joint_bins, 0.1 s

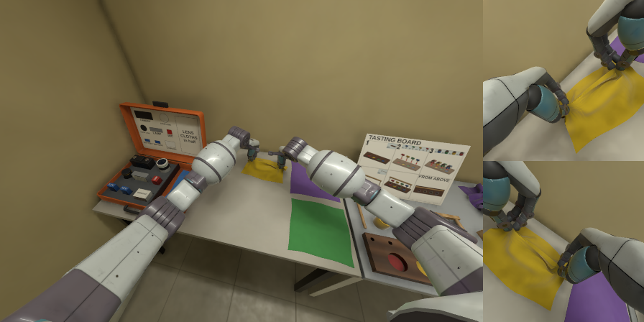R joints 49 44 -48 97 24 -71 57, 748 -285 861, 0 0 -100, 97 -26 0, 0, tips 24 51 152, 31 70 155, 6 70 154. L joints 59 5 -46 68 30 -63 7, 820 -128 862, 0 1 -100, -83 56 0, 0, tips 25 -53 151, 30 -72 155, 6 -61 152. Torso joints 543. Base. Head -5 45. Camera 143 -7 1524, 70 -6 -71, -9 -100 0

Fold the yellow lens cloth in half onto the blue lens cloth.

128 129 129 130 130 127 126 0 128 128 128 128 128 128 128 128 128 128 129 128 131 128 126 129 0 128 128 128 128 128 128 128 128 128 128 128 128 128 128 128
